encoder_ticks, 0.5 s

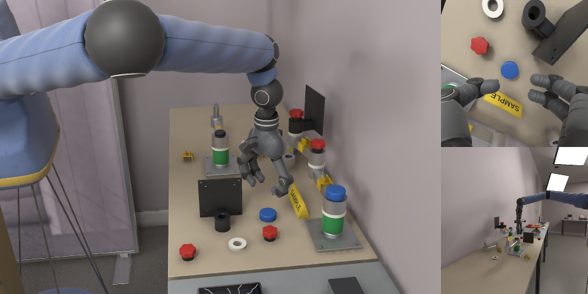R joints 117 49 -124 107 -72 13 28, 740 -362 87, 0 1 -100, -44 90 1, 48, tips 0 -36 159, 15 34 160, -15 34 160. Torso joints 651. Base. Camera 446 -1354 712, 16 88 -44, 98 -19 -3
3379,2608,633,3261,1231,2193,2369,48,0,-36,159,15,34,160,-15,34,160,651,0,0,2048

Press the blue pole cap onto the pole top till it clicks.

3330,2620,640,3250,1247,2150,2373,48,0,-36,158,15,35,160,-15,35,160,651,0,0,2048
